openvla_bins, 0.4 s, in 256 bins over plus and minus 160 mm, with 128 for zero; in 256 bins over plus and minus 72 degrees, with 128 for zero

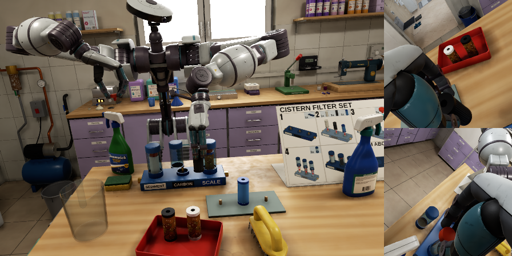R -298 -134 1030, 15 95 26, 96 -21 20, 21, tips 20 35 153, 30 77 155, 6 75 154. L 20 78 926, 5 95 30, -4 -29 95, 27, tips 21 -32 153, 30 -82 155, 6 -77 154. Base. Camera 522, -7 -95 -31

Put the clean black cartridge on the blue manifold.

128 128 128 128 128 128 12 129 127 128 128 128 128 128 128 128 91 106 175 128 129 128 27 128 128 128 128 129 127 128 128 128 128 128 128
